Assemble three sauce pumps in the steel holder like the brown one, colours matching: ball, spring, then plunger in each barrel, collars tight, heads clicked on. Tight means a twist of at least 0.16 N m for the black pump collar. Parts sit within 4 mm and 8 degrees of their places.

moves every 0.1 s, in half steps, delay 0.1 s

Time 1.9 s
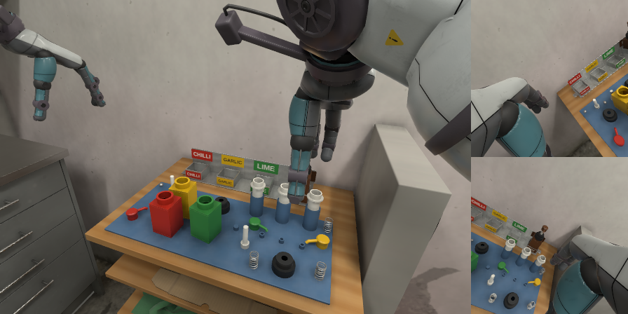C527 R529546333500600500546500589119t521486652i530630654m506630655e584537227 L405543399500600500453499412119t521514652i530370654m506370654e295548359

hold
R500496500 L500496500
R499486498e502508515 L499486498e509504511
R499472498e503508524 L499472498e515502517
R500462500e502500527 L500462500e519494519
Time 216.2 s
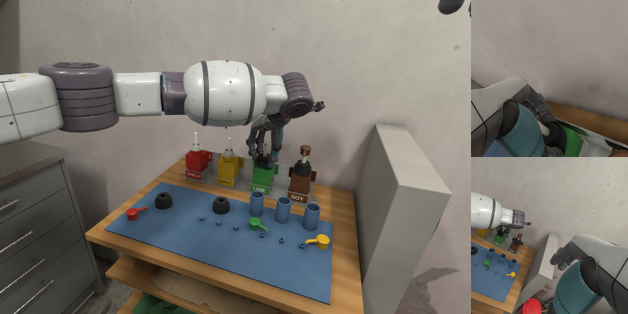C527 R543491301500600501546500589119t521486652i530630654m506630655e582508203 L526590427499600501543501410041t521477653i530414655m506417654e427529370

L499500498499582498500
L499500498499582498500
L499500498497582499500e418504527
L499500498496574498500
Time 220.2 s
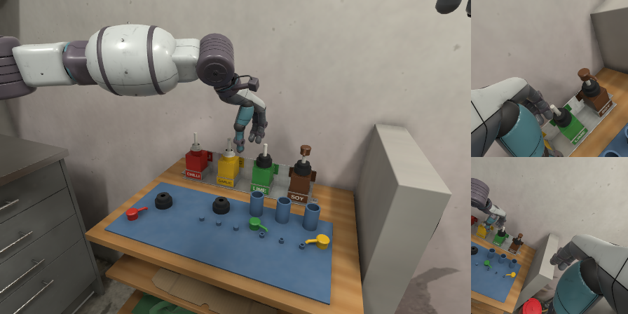C527 R543491301500600501546500589119t521486652i530630654m506630655e582509204 L510572412500600501443501418059t522481653i530403654m506402654e380520383

L442572447498474504500
L448578452499476503500
L456586459498480501500
L463588466498482501500e486540499
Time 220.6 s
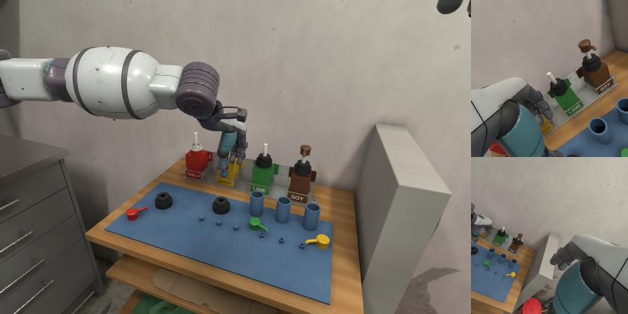C527 R543491301500600501546500589119t521486652i530630654m506630655e582508203 L499586401500600501458501409059t522481653i530403654m506402654e371525384

L475580478498488501500e495532499
L487566487499494503500e497526499
L494540494
hold
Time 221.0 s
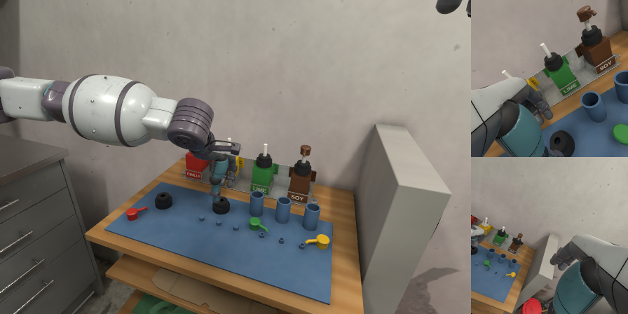C527 R543491301500600501546500589119t521486652i530630654m506630655e582508204 L494602397499600500465500406059t522481653i530403654m506402654e369533384

L500498500500500500500
hold
L500504500
L500526500500498500500
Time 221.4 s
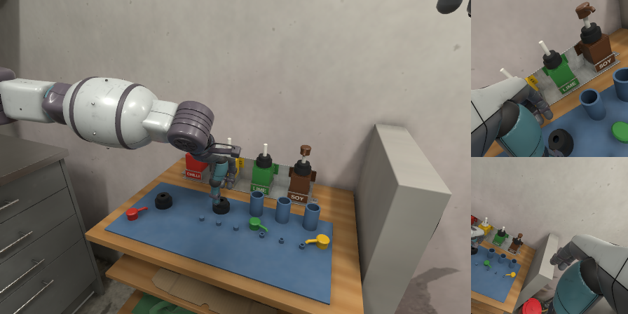C527 R543491301500600501546500589119t521486652i530630654m506630655e582508204 L494602397499600500465500406059t522481653i530403654m506402654e369533384

L500550500
L500556500
L501542502e503518498
L500524500
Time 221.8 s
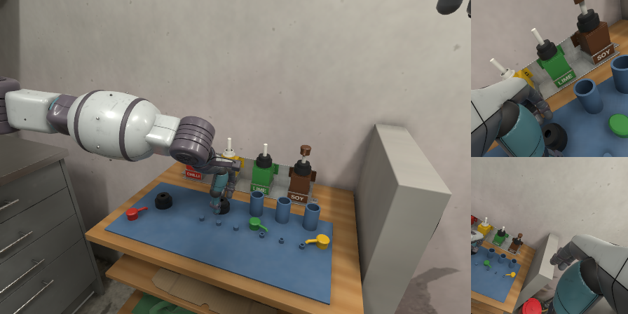C527 R543491301500600501546500589119t521486652i530630654m506630655e582509204 L494611397499600500466500406059t522481653i530403654m506402654e370538383

hold
hold
hold
Lt500498500i500501500m500502500
Lt500495500i500504500m500505500
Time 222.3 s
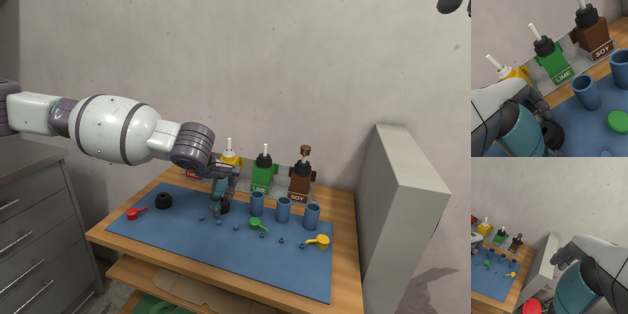C527 R543491301500600501546500589119t521486652i530630654m506630655e582508203 L494613397499600500466500406059t522481653i530403654m506402654e370539383

hold
Lt500495500i500504500m500505500
Lt500496500i500504500m500505500
Lt499496500i500504500m500505500
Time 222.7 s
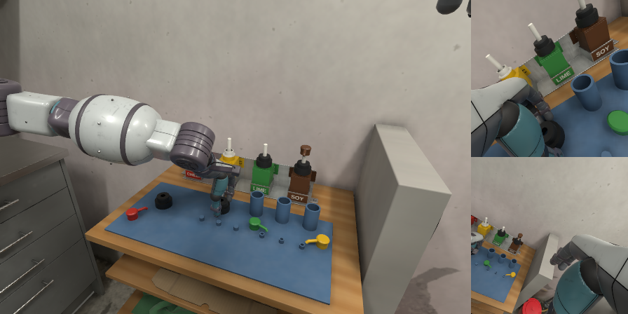C527 R543491301500600501546500589119t521486652i530630654m506630655e582508204 L494613397499600500466500406050t522477653i530406654m506407654e370539383

Lt499496500i500504500m500505500
Lt500499500i500499500m499500500
Lt501490498i500505499m500502499
Lt502480496i499511498m500505498
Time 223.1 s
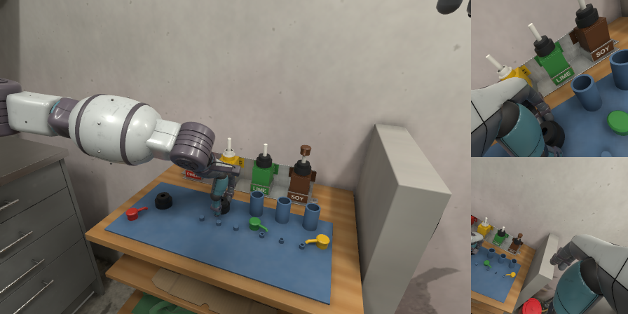C527 R543491301500600501546500589119t521486652i530630654m506630655e582508204 L494613397499600500466500406046t521475654i530409654m505410655e370539383

Lt502474494i499516497m501509498
Lt502476494m501509497
Lt502475494i500517497m501511498
Lm500510497
hold
Li499516496
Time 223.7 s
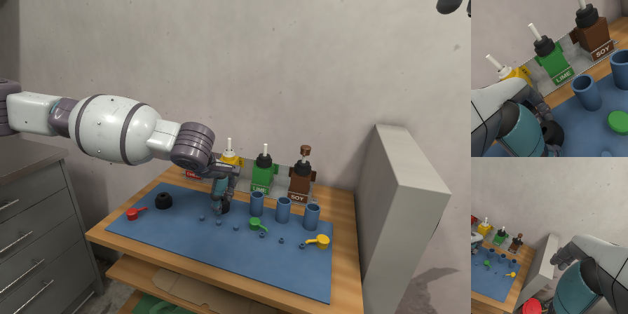C527 R543491301500600501546500589119t521486652i530630654m506630655e582508204 L494613397499600500466500406042t522472653i530410655m506411655e370539383

hold
L500502500
hold
hold
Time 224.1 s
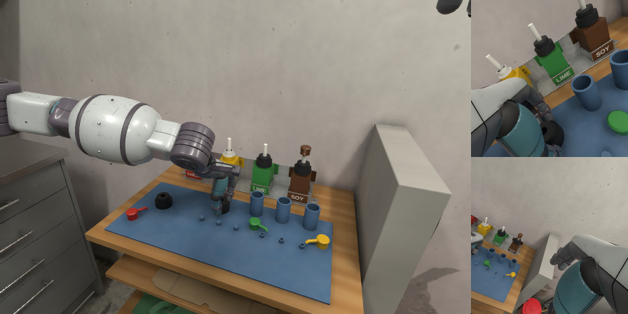C527 R543491301500600501546500589119t521486652i530630654m506630655e582508204 L494613397499600500466500406041t522473653i530411654m505411654e370539383

L501478502
L500452504500496500500
L503424517500484500500e514462503
L505414527500470500500e528454504
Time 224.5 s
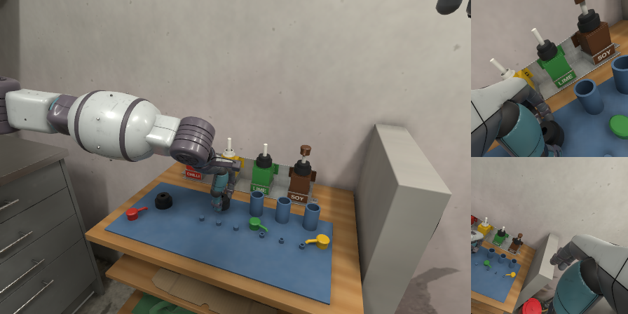C527 R543491301500600501546500589119t521486652i530630654m506630655e582508204 L494608398499600500467500406041t522473653i530411654m505411654e370537383

L508406544500456500500e543454502
L507410554498444501500e556460499
L510416562501436502500e572462496
L511428564501434502500e577466493
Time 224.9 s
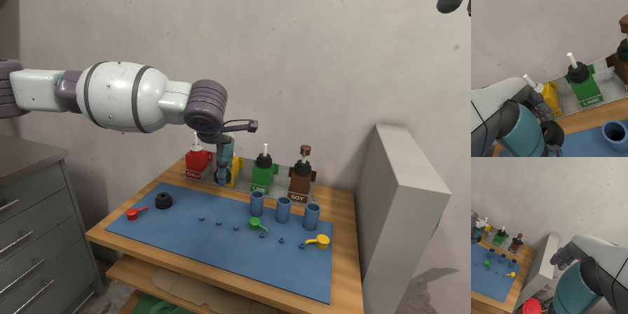C527 R543491301500600501546500589119t521486652i530630654m506630655e582508204 L495590406500600500496499400041t522473653i530411654m505411654e377529384

L511434564501434502500e583470489
L509440565501434502500e589456485
L509450565501432502500e590434478
L509456565501432502500e594422470
